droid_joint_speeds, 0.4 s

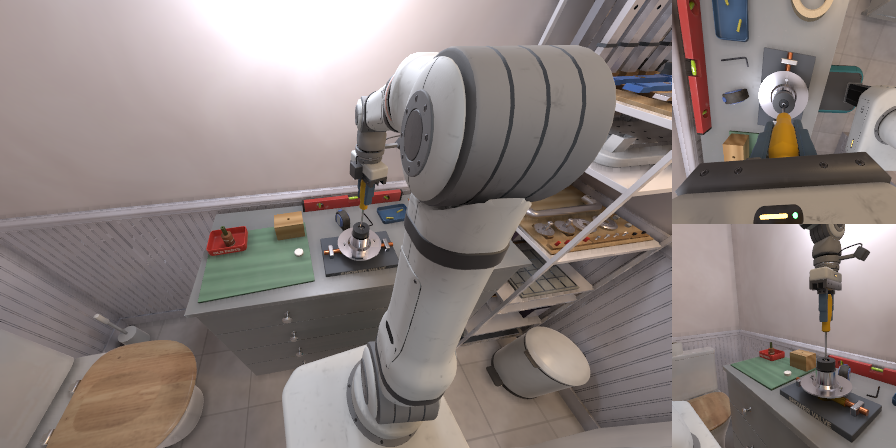R joints 13 4 109 0 67 70, 472 -94 263, 0 0 -100, -99 -13 0, 27. Torso joints 510. Base. Camera 1 128 664, 68 -20 -70, -28 -96 0

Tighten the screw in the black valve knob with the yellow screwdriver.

[-0.01, 0.00, 0.00, -0.01, 0.00, 2.19, 1.00, 0.000, 0.000, 0.000, 0.000]
